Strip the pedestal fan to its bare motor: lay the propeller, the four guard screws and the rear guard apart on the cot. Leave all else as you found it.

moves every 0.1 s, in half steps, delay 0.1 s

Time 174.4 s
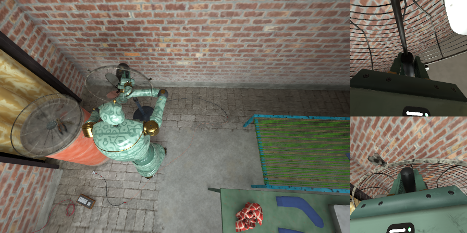C566 R382769474481493598587545520028e465780420 L376776474516441579437432462032e303824401

L506502502498500506522
hold
L503500502498498503500
R501496498500500500500
R503498500 L498508489
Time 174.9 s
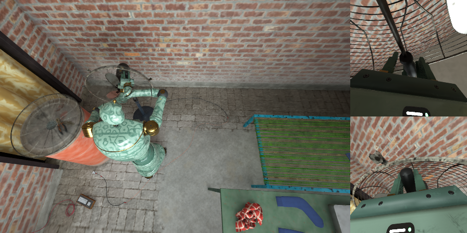C566 R381769474481493598587544520026e464780420 L376776475517442580438431463054e303824402

R503498500500500500500 L494520468e485510484
L490530453e479516475
L488536449
L486542445
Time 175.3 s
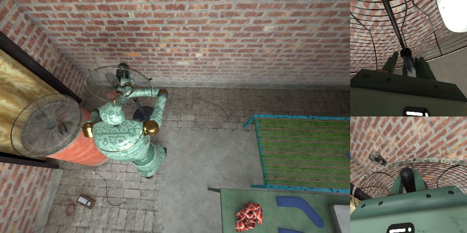C566 R382769474481493598587544520026e464779420 L375781469517443580439430463054e300826398

L484550437
L484552437502498504500
L490550449502496511500
L499544467500492520500e479504482
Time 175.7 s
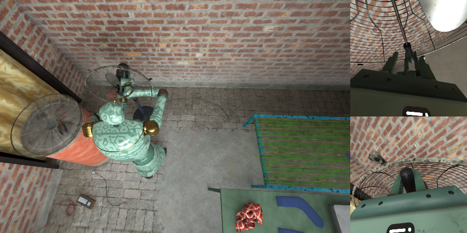C566 R382769474481493598587544520026e464779420 L372791456517443580440429463054e295832389

L506536485500490530500
R510504497496506505500 L511530495501488536500
R527514493492516514500 L512528497500486537500
R543524489490522520500e491544499 L514528495499486536500
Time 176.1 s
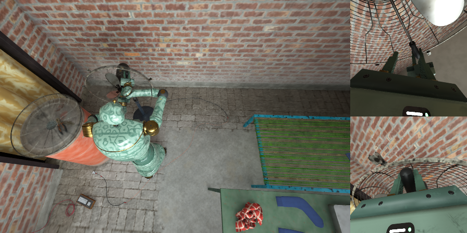C566 R383770473484495599587547517026e464783420 L373800452523448582462418458054e291832387

R547526490491524523500e492550497 L512528497500488534500
R547528493490524525500e489554495 L511528498501488536500
R547536497484522525500e491556491 L511528498500488537500
R547540500483520527500e498554489 L512530497499488536500
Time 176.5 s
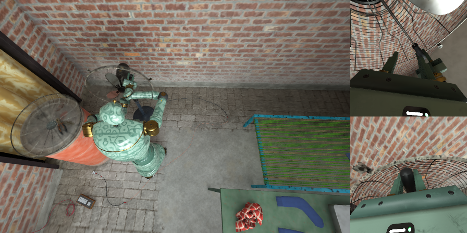C566 R393776472501502600579562498026e463794419 L376807452528454585489411456054e290831388

R547542500483520527500e502552487 L512530497500488534500
R544544500484518525500 L512528497500486534500
R539546501482514524500 L511528495500486537500
R536546501482512524500 L510530497500488537500
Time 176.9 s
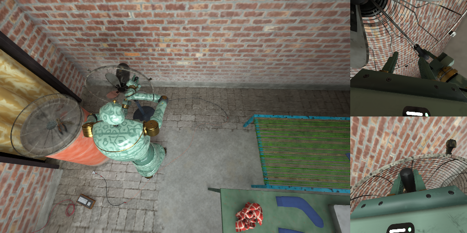C566 R403786472512516598564574480026e464804416 L378813451530463588518412456054e291830389

R535546503482512524500 L511530498500488534500e507496510
R526536504487510518500 L511530498500488534500
R513516502 L511528495499488536500
L508528496499486536500
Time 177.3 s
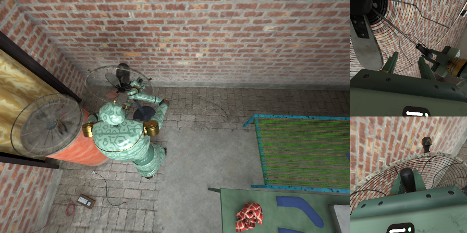C566 R409795473516529594550580467026e465810413 L381820451531471591545420459054e293830390

L510528497501488536500
R500498497 L510530497501488536500
L510530497499486536500
L508528496499486536500e519502509
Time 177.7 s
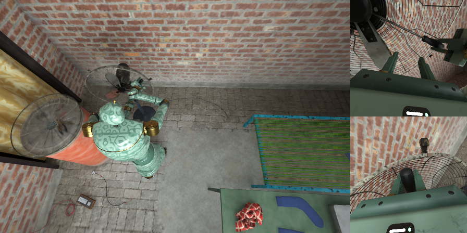C566 R409795473516529594550580467026e465810413 L382827450528479594569436465054e297832391

L508526496500488534500
L506526499500488534500
L503524500499488536500
L496520502500488537500
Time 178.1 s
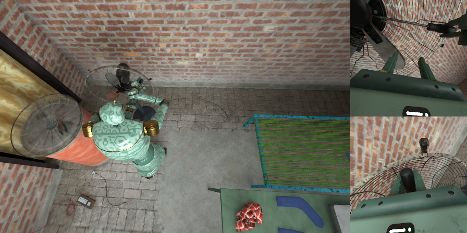C566 R409795473516529594550580467026e465810413 L384833450523487596586457473054e300832392

L493516502501488536500
L490514503498486533500
L488514503495486534500
L484512505490488535500
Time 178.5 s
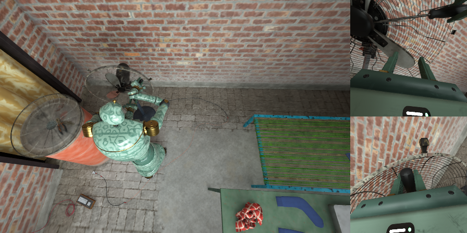C566 R409795473516529594551580467026e465810413 L383836451517492598596478482054e302833392

L479510509485488531500e500494507
L474508508483486530500e500494507
L471506509482486531500
R498498499499500502500 L470502510482486531500
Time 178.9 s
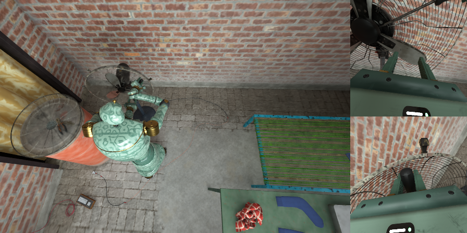C566 R409795473516529594551580467026e465810413 L377839453506507600600504493054e302832394

L465500511483486530500
L461498513483486530500
L459496515482486531500
R501498498 L459496512482486531500
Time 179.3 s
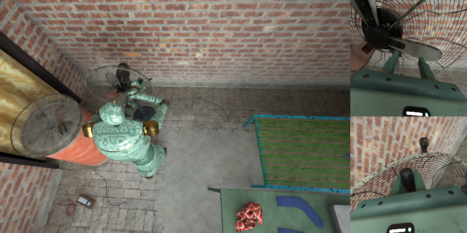C566 R409795473516529594550580466026e465810413 L369839456493520598596527502054e302831394

L459496512483486530500
L459494512483486530500
L459494512482486531500
L459494512482486531500
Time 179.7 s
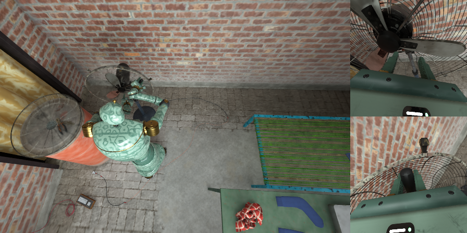C566 R409795473516529594550580466026e465810413 L360838459477529593587549506054e303832394

L459492512483486530500
L459492512485486531500
L459492512484486533500
L457492511482486531500
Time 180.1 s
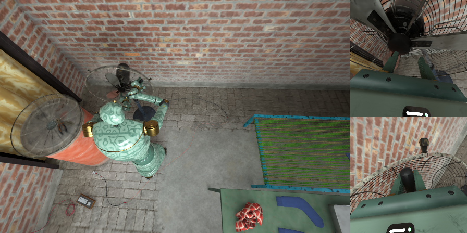C566 R409795473516529594550580466026e465810413 L351837462461533586573568507054e306832395

L457490511483486530500
L469492509488488523500
L486496502
L498498499
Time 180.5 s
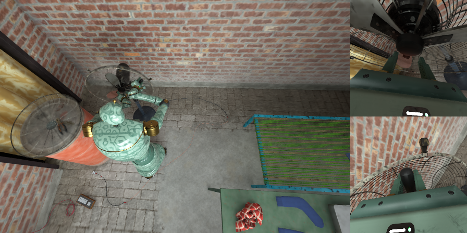C566 R409795473516529594550580466026e465810413 L344836464447534578558581504054e308832395

L501498498500500500500
hold
hold
L498500499500500500538
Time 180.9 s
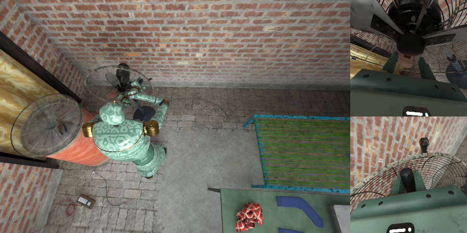C566 R409795473516529594550580466026e465810413 L344835464446534577557582504054e308832395

hold
hold
hold
hold
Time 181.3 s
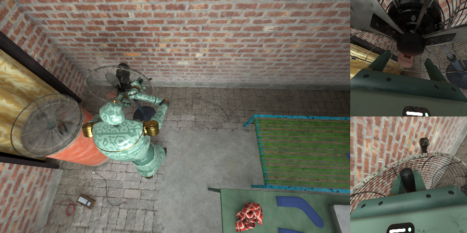C566 R409795473516529594550580466026e465810413 L344836464446534577557582504092e308832395

hold
L500498500
L497500510499496494500
L494500522495494489500e504486515
L493500527494494488500
L492500524497494490500
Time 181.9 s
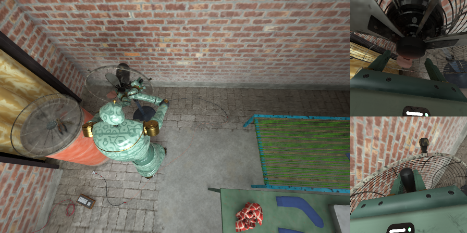C566 R409795473516529594550580466026e465810413 L343836468446539574562578504092e308830398

L496500522
L497498518498500499500
L499498509
L500498503500500500500
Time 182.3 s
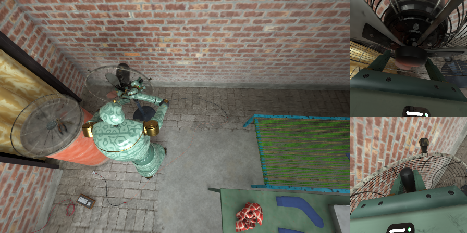C566 R409795473516529594550580466026e465810413 L342836472446541573564577504092e309828399

hold
hold
hold
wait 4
L501500498500500500474
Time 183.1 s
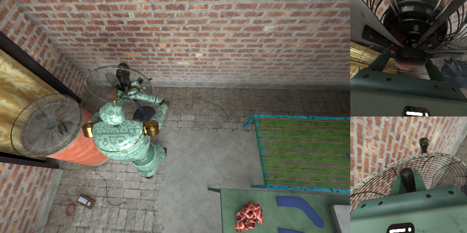C566 R409795473516529594550580466026e465810413 L342836472446541573564577504092e309828400

hold
L500498497
R500498497
hold
L500496497500500500493
L500496497500500500504
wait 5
R495496504497498498500
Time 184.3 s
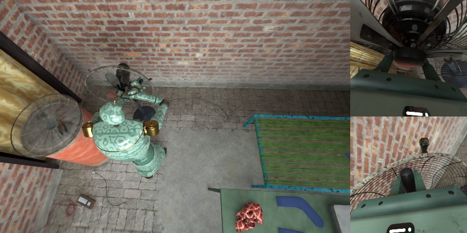C566 R409795473516529594550580466026e465810413 L342836472446541573564577504072e309828400

R490492510494498495500
R487490511494500495500
R487490511492500494500
R489490512492498494500
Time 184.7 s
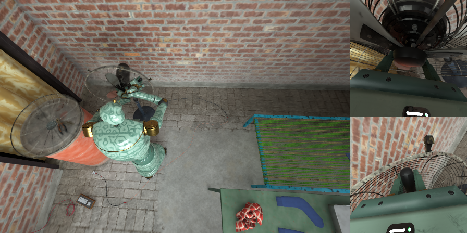C566 R407794475517533593553576463026e462809414 L342836472446541573564577504072e309828400

R487490511494498495500
R487490511494500495500
R490490510494500495500
R494492505
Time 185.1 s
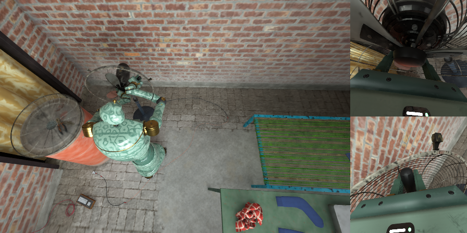C566 R404792479518538591557571459026e457805417 L342836472446541573564577504072e309828400

hold
R500498497
hold
hold
R498498493497502500500
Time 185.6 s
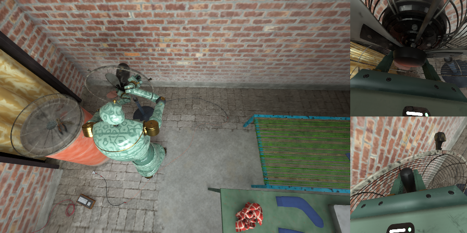C566 R404792479517539591557571459026e457805417 L342836472446541573564577504072e309828400

R497498490496502499500
R498498493497502500500
hold
R495502496
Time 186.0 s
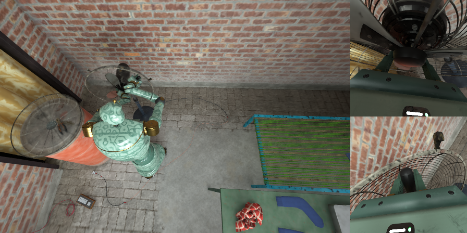C566 R404792478519541589556570456026e455805417 L342836472446541573564577504072e309828400

R492504497
hold
hold
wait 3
R494498498508492499500
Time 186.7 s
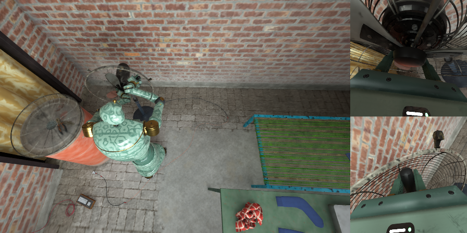C566 R403792478519541589556570456026e455806417 L342836472446541573564577504072e309828400

R491496499518484499500
R493498500523480499500
R493498500523480499500
R492498497514486498500
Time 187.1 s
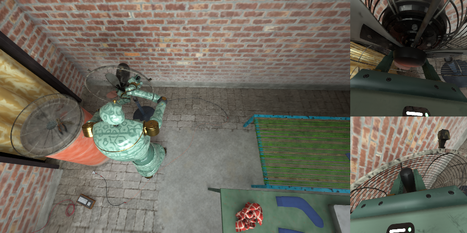C566 R403791479509528595559575472026e465803416 L342836472446541573564577504072e309828400

hold
hold
hold
L500496497503500500516
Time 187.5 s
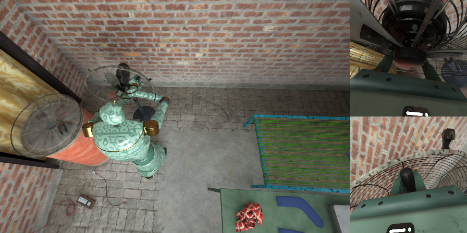C566 R402791479507525597560576476026e466803416 L342836472446541573564577504072e309828400

hold
L500498497500500500500
hold
L500498493
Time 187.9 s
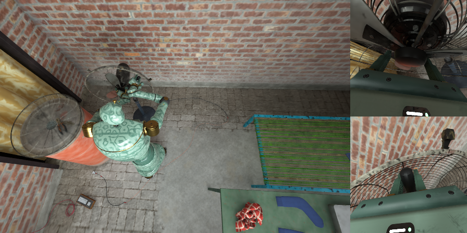C566 R402791479507525597561576476026e466803416 L342836472446541574564577504088e309828400

L505496479
L508496471
L510496470
L511498471501500498500
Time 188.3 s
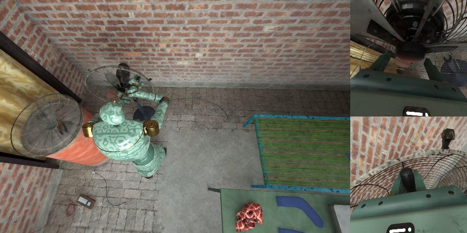C566 R402791479507525597561576476026e466803416 L344835467446541574564577504088e310831398

L517504473502500494500
L524510478505498484500
L531516481508498471500
L537522483512500467500
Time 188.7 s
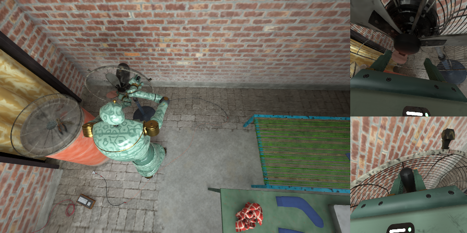C566 R402791479507525597561576476026e466803416 L348837462449543574570571506088e313835394

L542526483511500464500
L543528485511500464500
L544526487511498464500
L544526487511500464500
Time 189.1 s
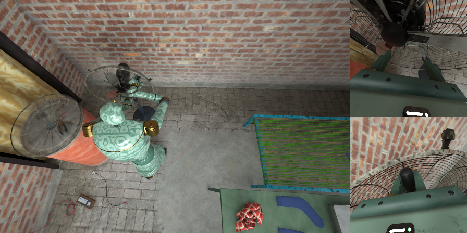C566 R402791479507525597561576476026e466803416 L358843459463549579588546513088e315839390

L545526486511500464500
L542526486511500464500
L542526486511500464500e498504493
L542526486511500464500e498504493
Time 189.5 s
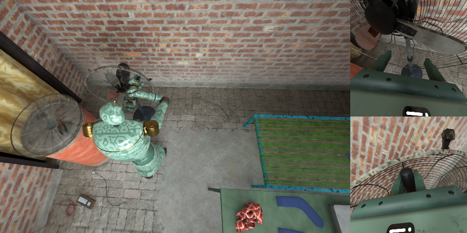C566 R402791479507525597561576476026e466803416 L368849456476550584597519516088e315840388

L545524486511500464500e500506493
L545524486511500464500
L544524487511500464500
L542524486511500464500
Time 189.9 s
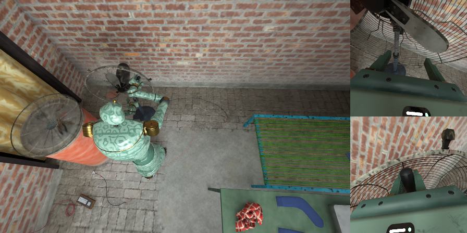C566 R402791479507525597561576476026e466803416 L378854453489547588598490517088e316842386

L543522485511500464500
L543522485511500464500
L542522486511500464500
L542522486511500464500
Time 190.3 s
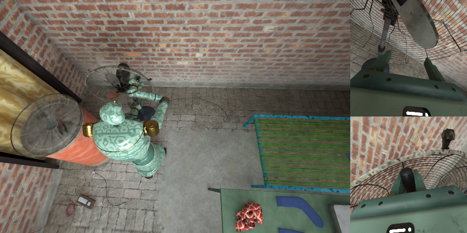C566 R402791479507525597561576476026e466803416 L388859450501540592592463515088e317844383

L542522486511500464500
L539518487511500464500
L535510489511500464500
L527498493510502463500
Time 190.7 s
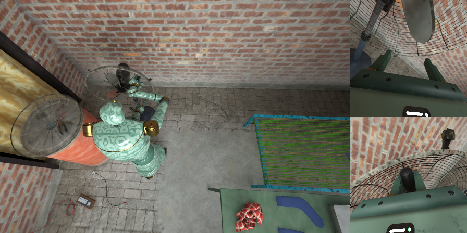C566 R402791479507525597561576476026e466803416 L396863448511530595578438511088e320847380

L518486496507504463500
L506472499504506464500e476494505
L496458502501508464500e463488513
L487446508499512464500
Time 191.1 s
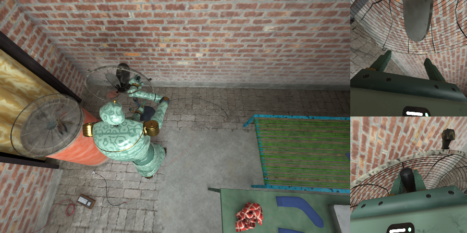C566 R402791479507525597561576476026e466803416 L399858447522522595558419505088e316846380

L479434512499512464500
L473426513499512464500
L473424513499512464500
L472422514499512464500
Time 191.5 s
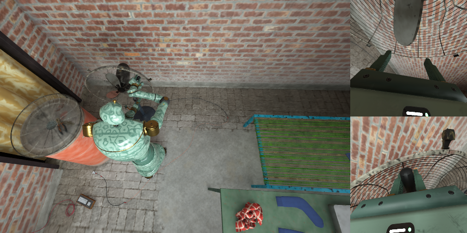C566 R402791479507525597561576476026e466803416 L394843450536516592535406502088e304841383

L472422514499512464500
L472422514497512463500e450468511
L471422513499512464500e454468509
L471422513499512464500e458472504
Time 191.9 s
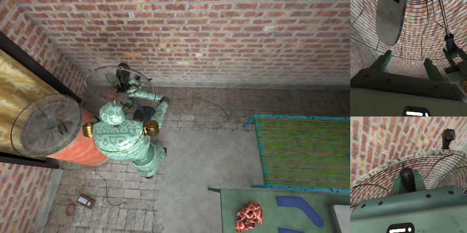C566 R402791479507525597561576476026e466803416 L388825453547506588509400502088e294835385

L471422513499512464500e462476502
L472422514499512464500e467478501
L472424514500510463500e473480500
L480432517499510467500e485484504
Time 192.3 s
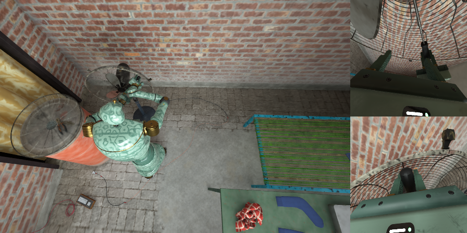C566 R402791479507525597561576476026e466803416 L382809456555492583482402503088e286830385

L494448525499508477500
L510466534499504487500
L522480541
L522490534
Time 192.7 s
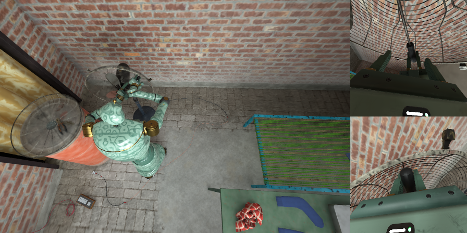C566 R402791478507525597561576476026e466803416 L383800463557487581471405505088e289828390

hold
hold
hold
hold
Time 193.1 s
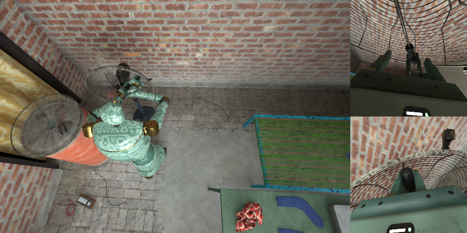C566 R402791478507525597561576476026e466803416 L385800465557487581471404505088e291828391

L500500500
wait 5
L497498500
hold
hold
hold
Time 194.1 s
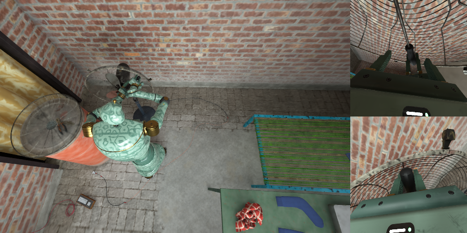C566 R402791479507525597561576476026e466803416 L385800465557487581471404505088e291827391

L508492516500500500464
L518484533
R496502499 L522486538501500498500
L521490532
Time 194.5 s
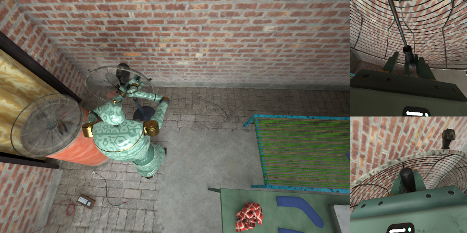C566 R402791479507525597561576476026e466803416 L388798471557486581470405504052e295826395

L520492530
L518494526
L510498517
hold
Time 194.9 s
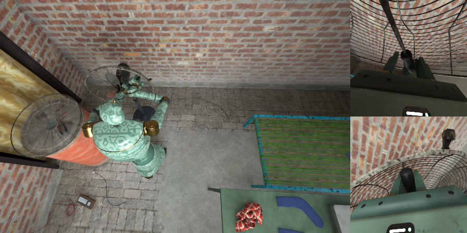C566 R402791479507525597561576476026e466803416 L392797476557486581470405504052e299825399

L498498499
hold
hold
L500498500500500500497
hold
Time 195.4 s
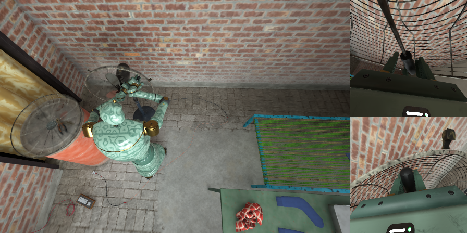C566 R402791479507525597561576476026e466803416 L392797476557486581470405504052e299825399

L498500499500500500497
hold
L498500499500500500497
hold
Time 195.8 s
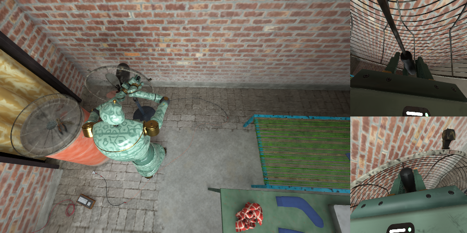C566 R402791479507525597561576476026e466803416 L392797476557486581470405504043e299825399

L498498499500500500497
hold
L500498500500500500497
hold
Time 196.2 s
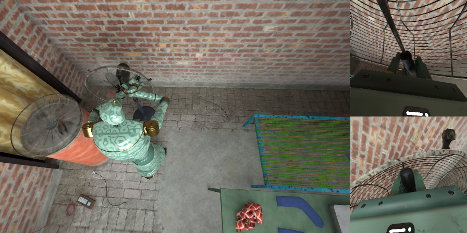C566 R402791479507525597561576476026e466803416 L392797476557486581470405505038e299824399

L500498500500500500497
hold
L498498499502500501497
L498498499500500503497
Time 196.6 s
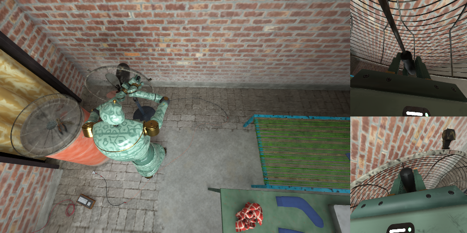C566 R402791479507525597561576476026e466803416 L392797477557486581470405504037e300825399

L498498499500500503497
hold
L501500498500500500497
hold
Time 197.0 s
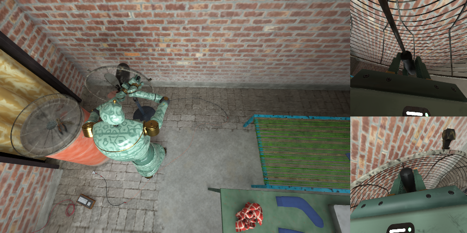C566 R402791479507525597560576476026e466803416 L392796476556486581470405504037e300825399

L501500498499502502497
L498500499500502503497
L498500499500500503497
L500500500500500503497
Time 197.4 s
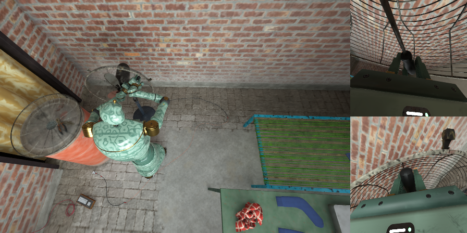C566 R402791479507525597560576476026e466803416 L392796476556485581469405504036e300825399

hold
hold
R494500498502496497500 L498500499503498502490
R494500498502496494500 L498498499508496503490
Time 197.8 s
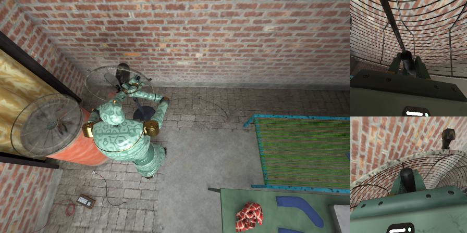C566 R402791479506525597560576476026e466803416 L392796476556485582469405504036e300825399

L498500499506496505490
R496500499
hold
hold
R497500498501496486505
